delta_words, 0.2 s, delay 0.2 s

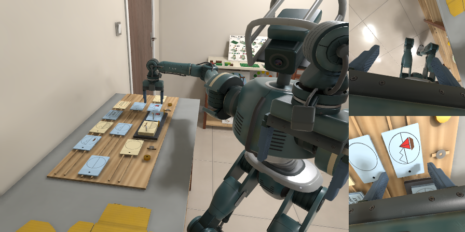R -108 495 1215, 0 100 -2, 99 0 -11, 84. L 212 252 314, 0 100 0, -61 0 79, 110. Base. Camera 560, 1 43 90, 100 -2 0

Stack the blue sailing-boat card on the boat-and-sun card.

R left 2 down 12 away 6 tipaway 0 L right 0 B500500500
